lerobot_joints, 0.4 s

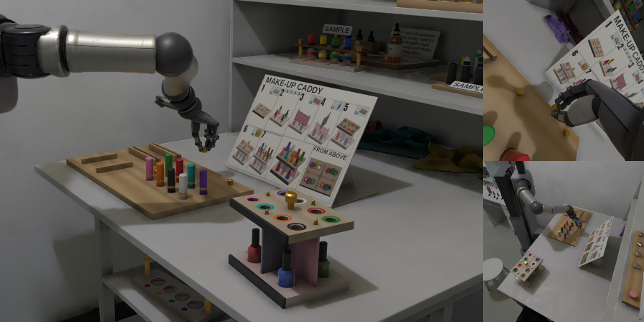R joints 93 61 64 100 -134 -55 84, 549 -273 859, 1 0 -100, 92 -40 0, 8, tips 13 29 104, 20 51 105, 5 50 104, -9 34 49. Torso joints 786. Base. Camera -838 -1145 1327, 84 46 -30, 48 -88 2
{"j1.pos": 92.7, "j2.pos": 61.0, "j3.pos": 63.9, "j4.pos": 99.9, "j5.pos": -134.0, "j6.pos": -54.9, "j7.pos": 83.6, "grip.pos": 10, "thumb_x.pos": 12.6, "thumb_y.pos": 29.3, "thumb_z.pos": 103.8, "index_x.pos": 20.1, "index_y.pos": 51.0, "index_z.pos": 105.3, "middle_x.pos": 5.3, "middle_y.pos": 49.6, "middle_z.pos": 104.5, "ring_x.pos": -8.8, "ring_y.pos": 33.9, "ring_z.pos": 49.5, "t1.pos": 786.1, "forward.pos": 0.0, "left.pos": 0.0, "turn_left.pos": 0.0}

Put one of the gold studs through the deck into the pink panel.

{"j1.pos": 101.1, "j2.pos": 86.7, "j3.pos": 62.4, "j4.pos": 114.4, "j5.pos": -131.4, "j6.pos": -55.2, "j7.pos": 66.6, "grip.pos": 0, "thumb_x.pos": 13.5, "thumb_y.pos": 39.0, "thumb_z.pos": 100.7, "index_x.pos": 18.9, "index_y.pos": 44.5, "index_z.pos": 103.3, "middle_x.pos": 5.1, "middle_y.pos": 45.1, "middle_z.pos": 102.6, "ring_x.pos": -8.8, "ring_y.pos": 35.5, "ring_z.pos": 46.9, "t1.pos": 789.4, "forward.pos": 0.0, "left.pos": -0.1, "turn_left.pos": 0.0}
